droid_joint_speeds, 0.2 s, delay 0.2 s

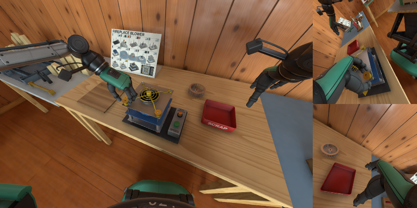R joints 81 81 -61 132 -120 97 -100, 441 -322 221, 0 0 -100, 82 -57 0, 96, tips 15 -12 123, 21 106 124, 4 106 125, -13 107 122, -28 104 102. L joints 112 63 -105 108 126 -65 -63, 435 164 168, 3 1 -100, 14 99 1, 33, tips 15 -23 124, 24 -71 126, 6 -70 125, -10 -40 66, -22 -40 59. Torso joints 237. Base. Head 4 41. Camera 140 6 486, 66 5 -75, 7 -100 -1

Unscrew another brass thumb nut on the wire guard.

[-0.01, 0.00, -0.01, 0.00, -0.01, -0.01, 0.01, 0.00, 0.000, 0.000, 0.000, 0.000, 0.000, 0.000, 0.000, 0.000, 0.000, 0.000, 0.000, 0.000, 0.000, 0.000, 0.000, -0.05, -0.72, -0.02, -0.59, -0.03, -1.11, -1.59, 0.66, 0.000, 0.000, 0.000, 0.000, 0.000, 0.000, 0.000, 0.000, 0.000, 0.000, 0.000, 0.000, 0.000, 0.000, 0.000, 0.006, 0.000, 0.000, 0.00, 0.00, 0.00]
